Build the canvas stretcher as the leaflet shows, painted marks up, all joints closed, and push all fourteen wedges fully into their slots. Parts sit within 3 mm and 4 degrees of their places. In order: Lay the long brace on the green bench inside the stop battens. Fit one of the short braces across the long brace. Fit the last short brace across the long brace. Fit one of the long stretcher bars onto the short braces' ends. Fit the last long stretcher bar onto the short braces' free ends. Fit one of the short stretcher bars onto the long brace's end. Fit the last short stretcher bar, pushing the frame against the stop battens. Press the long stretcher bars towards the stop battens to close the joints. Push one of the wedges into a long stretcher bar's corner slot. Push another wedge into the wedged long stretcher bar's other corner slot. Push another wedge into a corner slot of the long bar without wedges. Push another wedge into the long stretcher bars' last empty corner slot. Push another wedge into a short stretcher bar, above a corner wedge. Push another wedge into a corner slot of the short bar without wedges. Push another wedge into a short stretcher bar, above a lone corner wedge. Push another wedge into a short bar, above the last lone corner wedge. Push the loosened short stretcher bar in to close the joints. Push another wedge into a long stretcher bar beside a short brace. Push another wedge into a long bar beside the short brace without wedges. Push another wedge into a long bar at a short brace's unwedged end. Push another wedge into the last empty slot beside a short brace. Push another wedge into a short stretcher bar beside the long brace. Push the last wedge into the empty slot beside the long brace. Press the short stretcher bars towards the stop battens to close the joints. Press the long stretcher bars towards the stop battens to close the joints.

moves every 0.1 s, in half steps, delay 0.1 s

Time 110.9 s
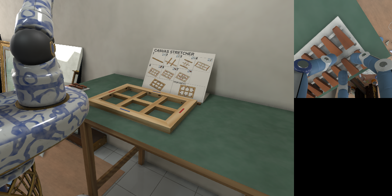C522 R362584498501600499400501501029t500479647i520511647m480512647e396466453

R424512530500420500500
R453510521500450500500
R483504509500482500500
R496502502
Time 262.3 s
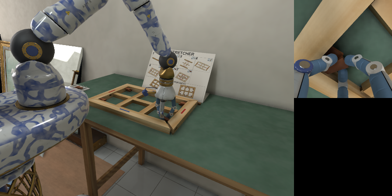C522 R522593429501600501534499594018t500480648i511505648m483509649e474466417

Rt500499500i497500499m499501500
Ri496501499
Rt500498500i496500499
R501500503501500503500
Ri498498499
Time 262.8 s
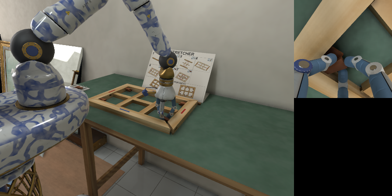C522 R522593429501600501534499594019t500478648i508506647m482510649e474466417

R499500502500500500500t500498500
R499500502i499497499
Ri499497499
Ri498497499
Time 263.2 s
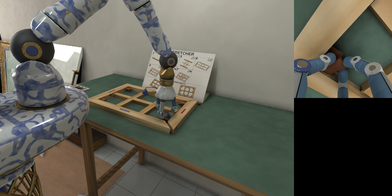C522 R522593429500600501534499594019t500476648i508504647m482510649e474466417

hold
Ri498500499
Ri498502499
R499498502i499503500
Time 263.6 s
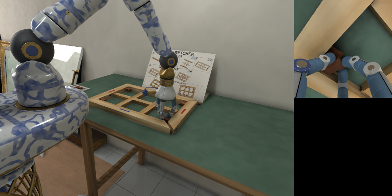C522 R522593429500600501534499594018t500476648i507503646m482510649e474466417

R499486502i499503500
R497478505i501501501
R491484527t500501500i501499501
R488494548497498501500t500502499
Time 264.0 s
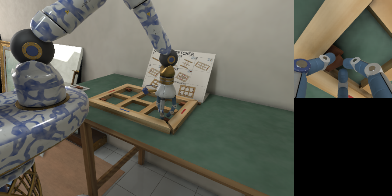C522 R522590429500600501534499594019t500476648i506505647m482510649e472464417

R495498548497496501500t500502499
R503498534498494499500t500502499
R503498518
hold
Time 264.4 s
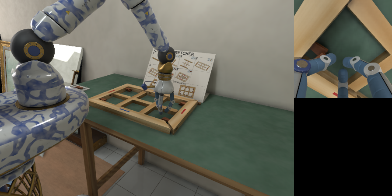C522 R521590437500600500531500595017t500478647i507504647m482510649e471465421

hold
hold
R498510492
R497518485502500501500
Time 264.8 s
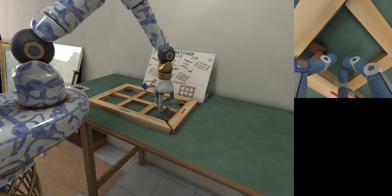C522 R521589438501600500531500595017t500479647i507504647m482510649e471465421

R498520487
R500518496
R501512498
R503506495
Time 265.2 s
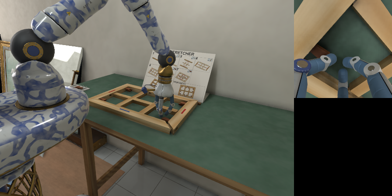C522 R521594435500600501531499595017t500479647i507504647m482510649e473467420

R502500492
R500498493
R497498494
R498500492
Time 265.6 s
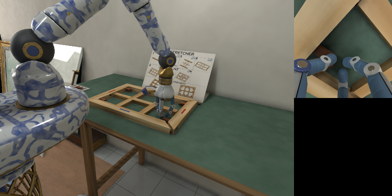C522 R521594433500600501531499595017t500479647i507504647m482510649e474466419

R500500493
hold
R503500499
R504500498
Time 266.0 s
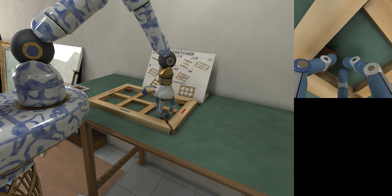C522 R521593432500600501531499595017t500479647i507504647m482510649e474466418

R504500498
R505500499
R504500500
hold
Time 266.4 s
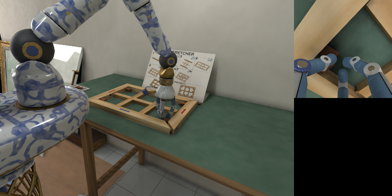C522 R522593431500600501531499595017t500479647i507504647m482510649e474466417

R497496505
R495492509
R495482520
R499472530
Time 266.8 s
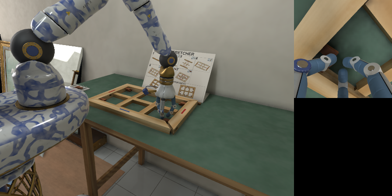C522 R522592431500600501531499595017t500479647i507504647m482510649e474466418

R500480523
R499494509
hold
hold
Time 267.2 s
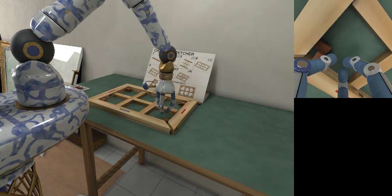C522 R522589435500600501531499595017t500479647i507504647m482510649e471464419

R517482499500524500500
R535468493499552502500
R548476489497572501500
R555492489498584499500
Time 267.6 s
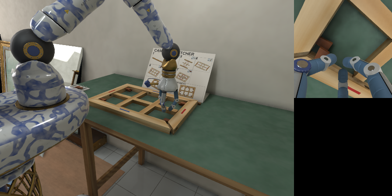C522 R527584434500600501554500584017t500479647i507504647m482510649e472465420

R559500486498588499500
R562500486498590499500
R561500487498590499500
R559500486499588497500
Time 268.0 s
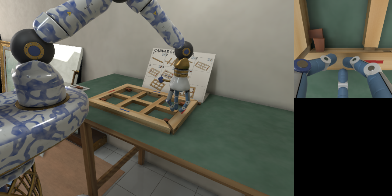C522 R540584430499600500594501533017t500479647i507504647m482510649e477473424

R560500485499588497500
R558502485499586497500
R554512488500580500500
R545520491500568500500
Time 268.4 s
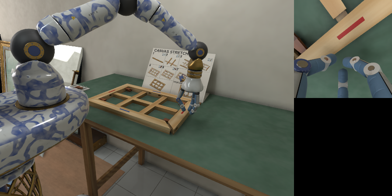C522 R551584427499600500597501476017t500479647i507504647m482510649e481481425

R525516496499540497500
R507508500499514497500
hold
hold
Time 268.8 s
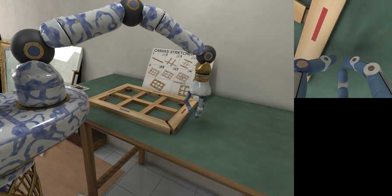C522 R558587426499600500584501446017t500479647i507504647m482510649e485488424

Ri508504500m498501498
hold
hold
Ri508505500
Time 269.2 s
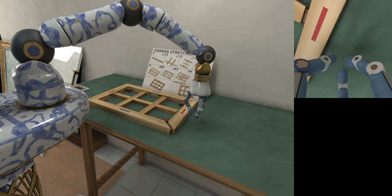C522 R558587426499600500584501446022t500479647i512507647m481511647e485488424

hold
Ri505503500
hold
hold
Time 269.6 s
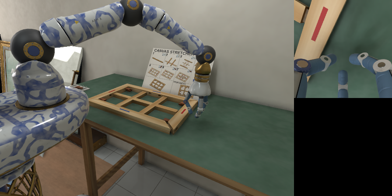C522 R558587426499600500584501446028t500479647i519511647m481511647e485488424

hold
R500514504500496500500e501512505
R500530507498494499500
R500532507
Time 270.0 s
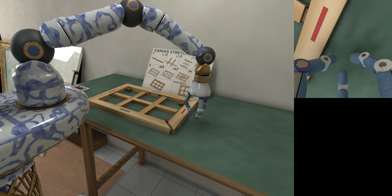C522 R558590426500600500586500448028t500479647i520512647m481511647e485490425

R497526505
R491514507
R485506510
R476500516
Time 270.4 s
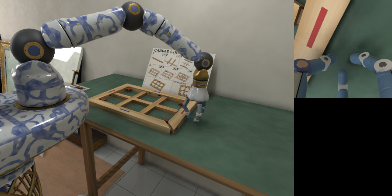C522 R557594427500600500586500448028t500479647i520512647m481511647e485492426

R469500521
R474500517500500500500
R486500512
R491502507t500494503
